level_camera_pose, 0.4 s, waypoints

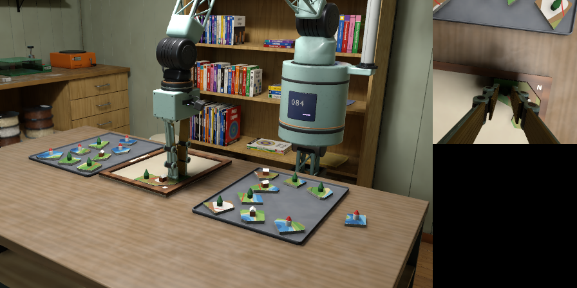R -108 453 1210, 0 100 0, -56 0 -83, 29. Camera 1298, 1 29 96, 100 -2 0
R473613553500600500444500417029

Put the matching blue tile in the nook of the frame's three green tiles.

R474609552
